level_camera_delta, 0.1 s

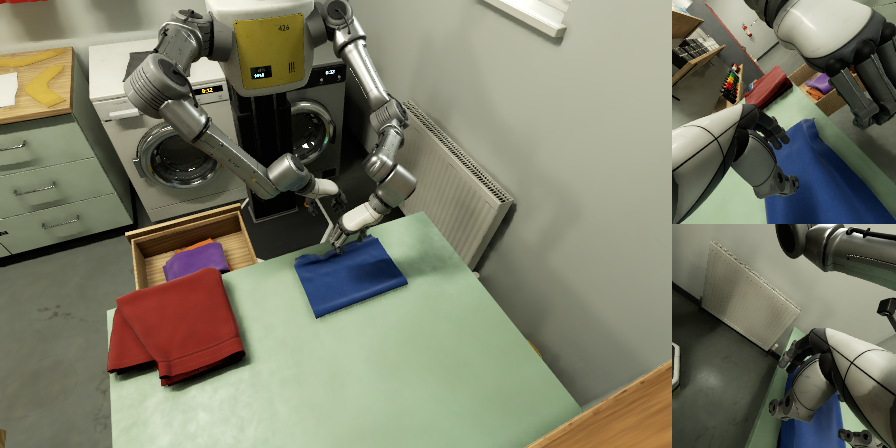R 2 824 782, 3 100 2, 92 -4 40, 50, tips 13 18 134, 24 84 135, 6 84 135, -12 84 132. L 75 825 659, -3 100 -1, 92 3 40, 50, tips 13 -18 134, 25 -84 136, 7 -83 135, -11 -84 131. Base. Camera 1748, 3 75 66, 100 -5 0

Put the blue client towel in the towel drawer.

R499499501500500500499t500500500i500500500m501499499r500500500 L499499501500500500501t500500500i500500500m500500500r500500500 B510500499
